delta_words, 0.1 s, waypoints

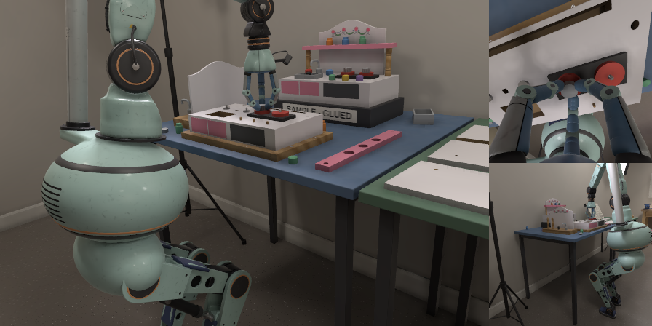R 36 192 1054, 0 100 0, -7 0 -100, 19, tips 0 -20 146, 15 7 146, -11 12 146. Base. Camera 1060, -2 32 95, 100 7 0

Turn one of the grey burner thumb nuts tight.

R right 0 cw 2 close 15t500528484i467484475m527475475 B500500500
